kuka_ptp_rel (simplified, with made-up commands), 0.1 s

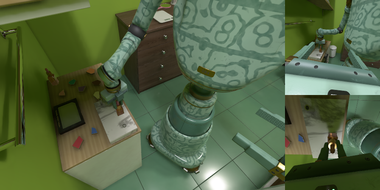R joints 0 27 -15 103 62 -112 156, 329 -294 104, -1 0 -100, -99 17 1, 25. L joints 19 55 -34 105 -65 88 -126, 316 159 381, -27 -96 -7, -95 28 -12, 110. Torso joints 432. Base. Camera 584 51 676, -51 -38 -77, -60 80 -1

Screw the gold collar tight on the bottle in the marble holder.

R: GRIP(59.9)
